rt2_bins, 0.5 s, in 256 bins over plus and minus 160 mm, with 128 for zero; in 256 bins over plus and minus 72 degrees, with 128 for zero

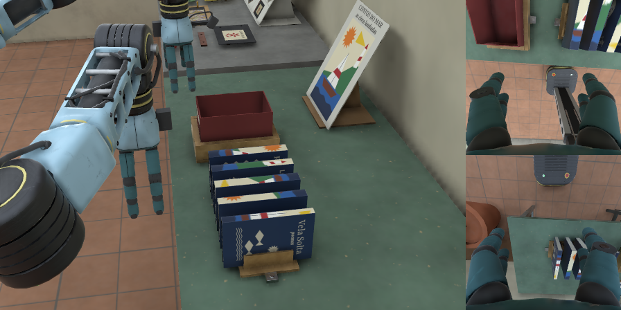R 388 -124 284, 0 0 -100, 0 100 0, 112, tips 19 -66 131, 19 66 131, -19 66 131, -19 -66 131. L 492 269 286, 0 0 -100, 0 -100 0, 112, tips 19 66 131, 19 -66 131, -19 -66 131, -19 66 131. Base. Camera 399 -804 764, 16 82 -55, 98 -20 -2

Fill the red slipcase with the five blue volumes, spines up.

0 130 128 127 128 128 128 0 128 128 128 128 128 128 128 128 128 128 128 128 130 128 127 128 128 128 0 128 128 128 128 128 128 128 128 128 128 128 128 194 125 106
